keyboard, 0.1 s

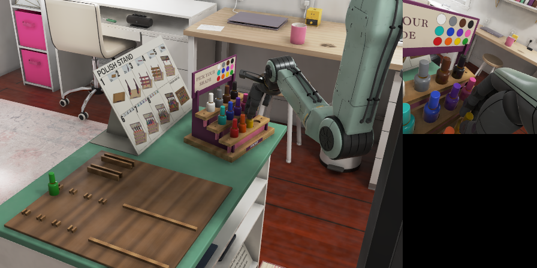R 180 691 1412, -25 96 9, 16 -5 99, 5, tips 19 43 148, 31 66 150, 9 68 150, -14 52 67. Base. Camera 803, 1 48 88, 100 -2 0

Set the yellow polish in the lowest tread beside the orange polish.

> x5 thumb -1 -2 1 index 0 2 1 middle 1 1 0
